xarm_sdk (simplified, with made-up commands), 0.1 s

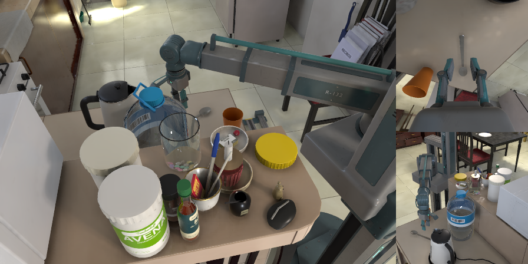R 511 495 121, 1 -2 -100, 97 25 0, 37. Base. Camera -300 751 842, 64 -25 -72, -41 -91 -4
arm.set_servo_cartesian([511.4, 494.8, 121.4, 179.9, 1.1, 104.8])
arm.set_gripper_position(324)
base.move(0.0, 0.0, 0.0)

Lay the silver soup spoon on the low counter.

arm.set_servo_cartesian([511.9, 495.6, 136.4, 179.9, 1.1, 104.8])
